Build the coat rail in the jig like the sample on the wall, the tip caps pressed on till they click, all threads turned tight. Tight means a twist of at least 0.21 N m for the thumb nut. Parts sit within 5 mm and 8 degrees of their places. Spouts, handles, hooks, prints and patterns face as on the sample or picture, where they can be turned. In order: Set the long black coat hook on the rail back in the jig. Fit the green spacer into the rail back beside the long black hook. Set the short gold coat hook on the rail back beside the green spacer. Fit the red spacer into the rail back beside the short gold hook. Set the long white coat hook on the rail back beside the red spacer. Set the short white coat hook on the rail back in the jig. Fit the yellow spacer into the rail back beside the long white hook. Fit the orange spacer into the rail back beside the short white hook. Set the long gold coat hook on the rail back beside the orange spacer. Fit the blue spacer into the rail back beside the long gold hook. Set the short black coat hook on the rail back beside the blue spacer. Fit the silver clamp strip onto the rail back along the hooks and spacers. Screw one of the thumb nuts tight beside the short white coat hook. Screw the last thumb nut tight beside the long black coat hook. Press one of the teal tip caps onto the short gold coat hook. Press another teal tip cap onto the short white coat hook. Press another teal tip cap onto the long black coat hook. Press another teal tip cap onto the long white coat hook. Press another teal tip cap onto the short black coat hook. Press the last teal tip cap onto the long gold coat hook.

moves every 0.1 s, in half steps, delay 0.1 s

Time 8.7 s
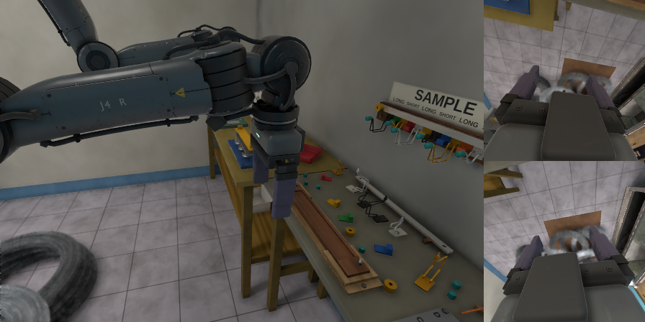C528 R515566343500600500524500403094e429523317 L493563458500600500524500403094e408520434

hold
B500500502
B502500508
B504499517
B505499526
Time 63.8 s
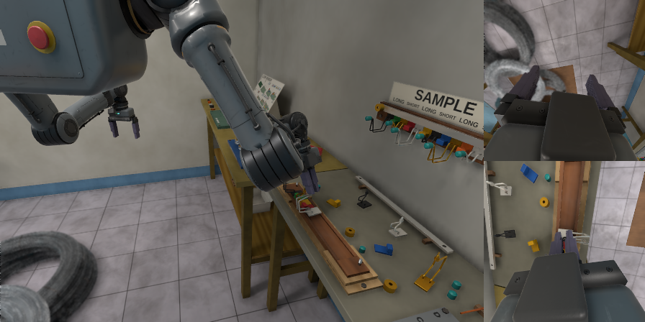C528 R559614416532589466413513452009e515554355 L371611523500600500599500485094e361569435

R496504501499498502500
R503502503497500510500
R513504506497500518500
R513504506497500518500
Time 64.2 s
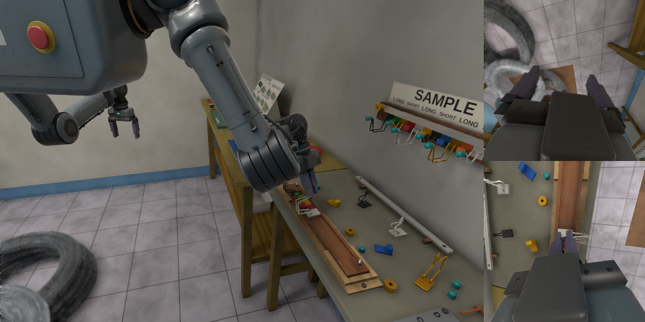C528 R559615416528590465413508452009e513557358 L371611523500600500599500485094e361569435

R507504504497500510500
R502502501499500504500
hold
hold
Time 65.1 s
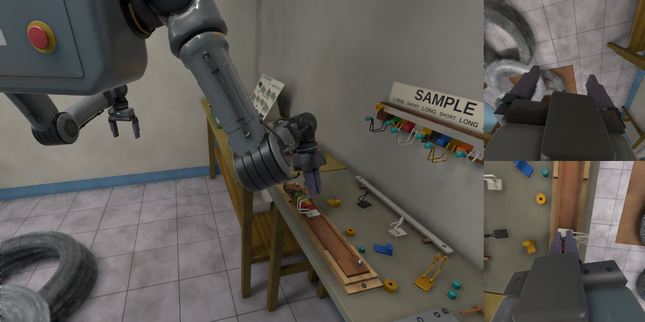C528 R560616417521591464413501452017e512558361 L371611523500600500599500485094e361569435

hold
hold
R500498500
R496488505
R497476510
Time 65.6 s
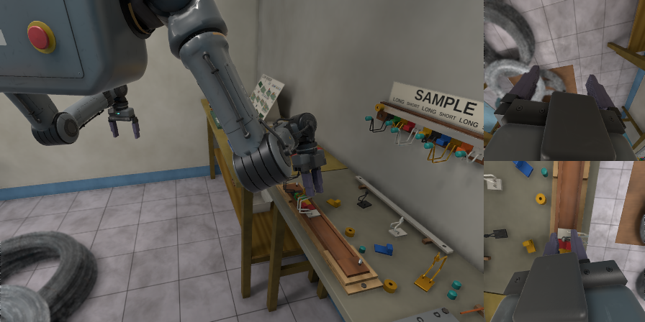C528 R560615418521591464413501452026e513558361 L371611523500600500599500485094e361569435

R501470509500496500500
R511468505500490500500
R533474494501478503500
R559480485504466501500
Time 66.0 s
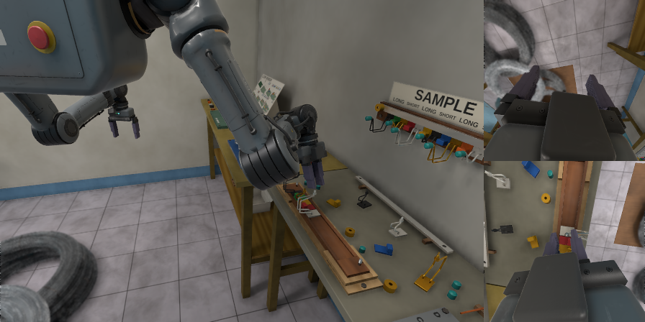C528 R563609418524591467417501444026e515557359 L371611523500600500599500485094e361569435

R582490477504458501500
R597498471501456503500
R606504470501458503500
R610508469501462504500
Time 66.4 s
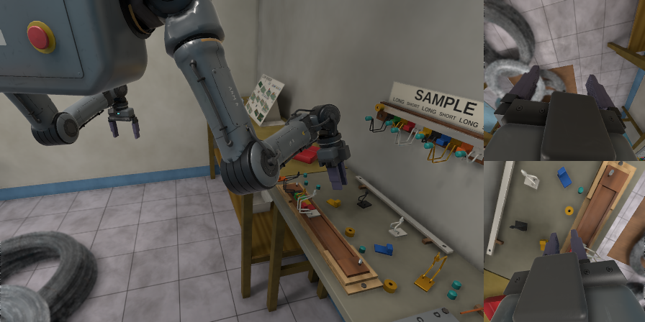C528 R584608413531592477439501421026e504564366 L371611523500600500599500485094e361569435

R613512468501464504500
R613516468501464504500
R608528471501468504500
R603536473501472503500
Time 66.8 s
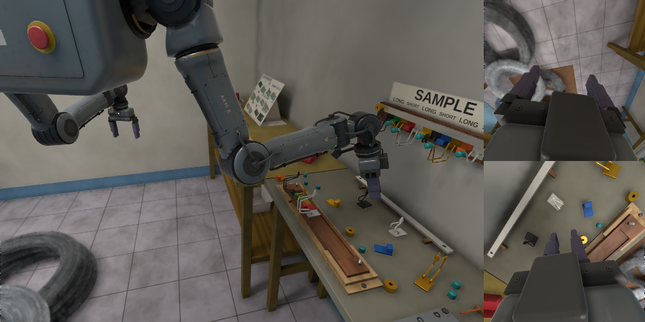C528 R608612405531594486461499408026e506567385 L371611523500600500599500485094e361569435

R582544479502478501500
R559546485502486501500
R534538492
R518526497501498498500
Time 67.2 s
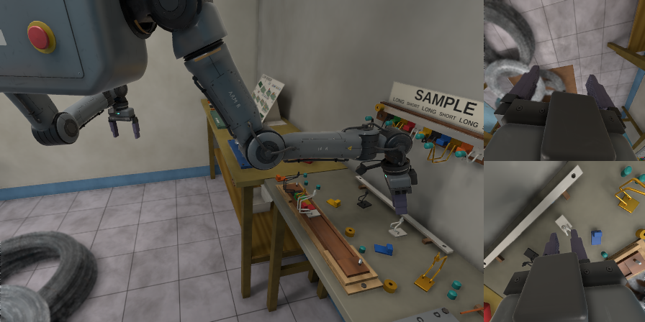C528 R621621402531595491472500404026e516563393 L371611523500600500599500485094e361569435

R506514500
hold
R502498501500500500500
hold
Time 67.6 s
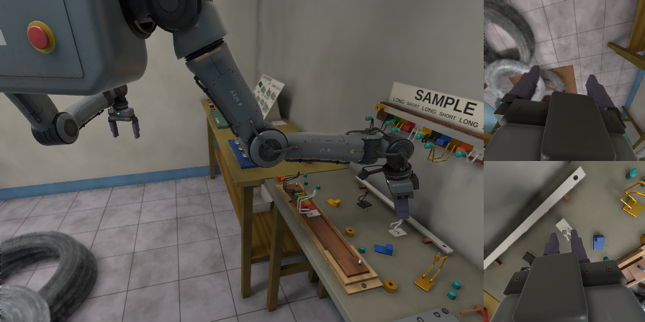C528 R622623402531595491473500404026e516562393 L371611523500600500599500485094e361569435

hold
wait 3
R503508499
R505516497
R507522498
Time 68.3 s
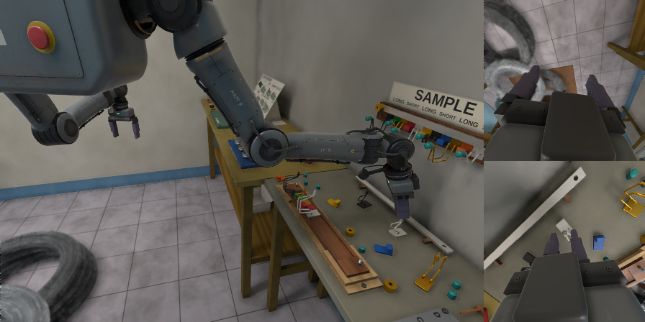C528 R623624402531595491473500404026e517562394 L371611523500600500599500485094e361569435

R509526499
R507522498
R504516499500500500474
hold
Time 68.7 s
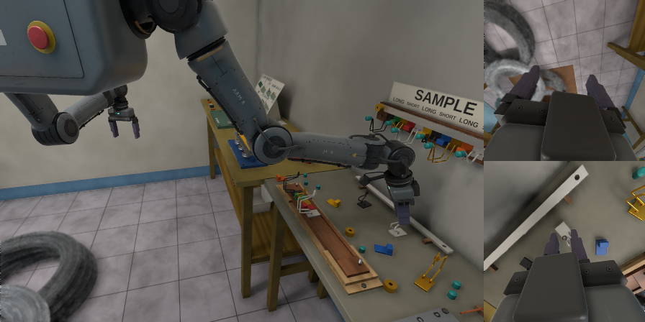C528 R624629401531595491473500404026e519560395 L371611523500600500599500485094e361569435

hold
R500500500
hold
hold
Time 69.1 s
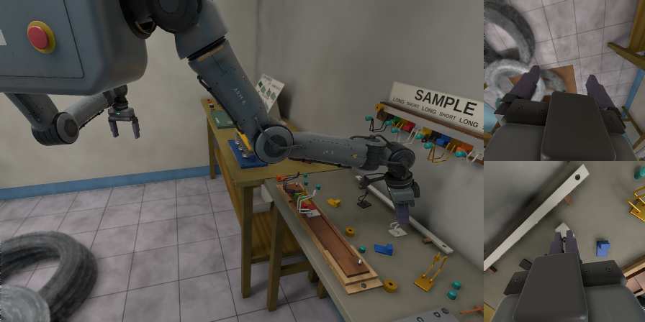C528 R624629401531595491473500404010e519560395 L371611523500600500599500485094e361569435

hold
Re502500480
Re503498463
Re506496460
R501500498e509494463
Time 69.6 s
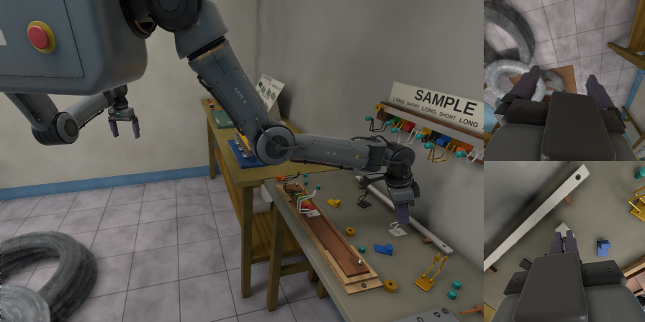C528 R624629401531595491472500404010e520560389 L371611523500600500599500485094e361569435

Re513490466
Re514488467
Re518484468
Re520482470
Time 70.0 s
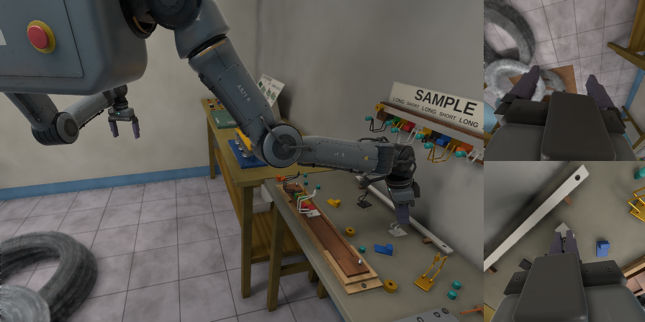C528 R625629401531595491472500404010e523557381 L371611523500600500599500485094e361569435

R498492499e513486479
R496482499e500498487
R479474493501500498500
R453470481
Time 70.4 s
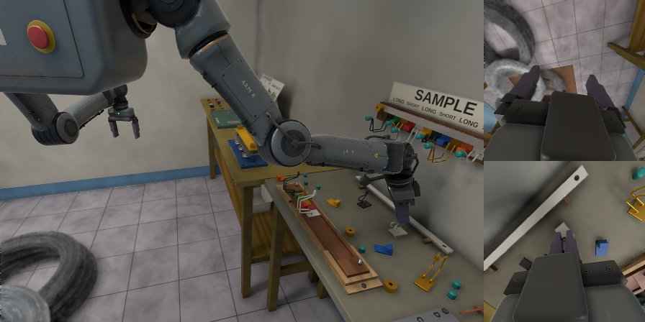C528 R624627401531595491473500404010e522557377 L371611523500600500599500485094e361569435

R421476465501500496500
R399482454502500494500
R387486446502500492500
R386486444502500492500
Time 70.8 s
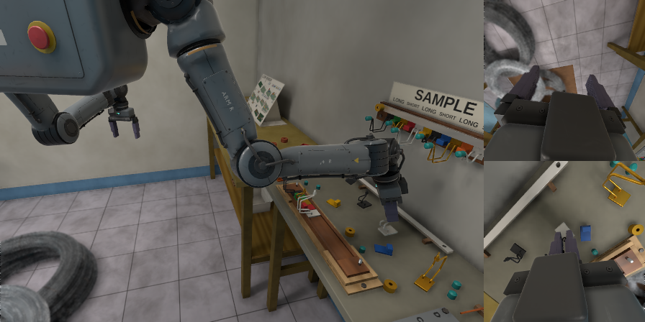C528 R605622393535593492473502404010e499567368 L371611523500600500599500485094e361569435

R388488442502502494500e374514461
R392490443500502494500e380502463
R405494449500500494500e392492462
R421502457502500494500e414482459
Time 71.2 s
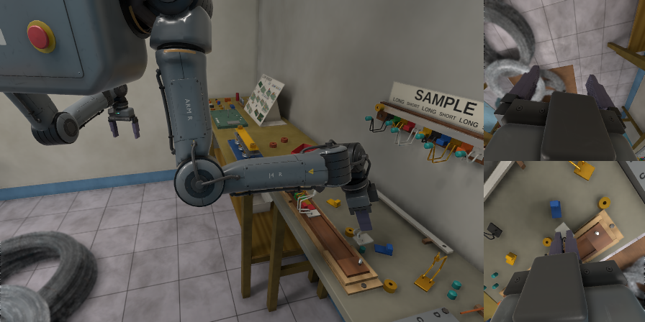C528 R581619380540591493472504404010e472568359 L371611523500600500599500485094e361569435

R448508471e444480464
R472512483
R489510495
hold
